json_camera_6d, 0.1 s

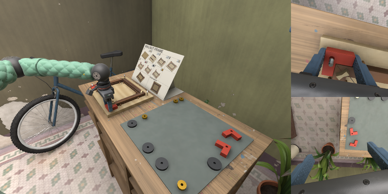R 320 -111 222, 3 84 54, -77 -33 55, 110. L -211 55 800, 3 84 54, -57 -43 70, 55. Base. Camera 519, -3 -84 -54
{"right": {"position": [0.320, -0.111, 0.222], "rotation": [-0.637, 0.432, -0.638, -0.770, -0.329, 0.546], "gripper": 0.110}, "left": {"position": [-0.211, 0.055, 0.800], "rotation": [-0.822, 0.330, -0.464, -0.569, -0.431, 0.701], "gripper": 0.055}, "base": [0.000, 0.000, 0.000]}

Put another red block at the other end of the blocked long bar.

{"right": {"position": [0.320, -0.111, 0.222], "rotation": [-0.637, 0.432, -0.638, -0.770, -0.329, 0.547], "gripper": 0.110}, "left": {"position": [-0.212, 0.055, 0.801], "rotation": [-0.823, 0.329, -0.464, -0.568, -0.430, 0.702], "gripper": 0.046}, "base": [0.000, 0.000, 0.000]}
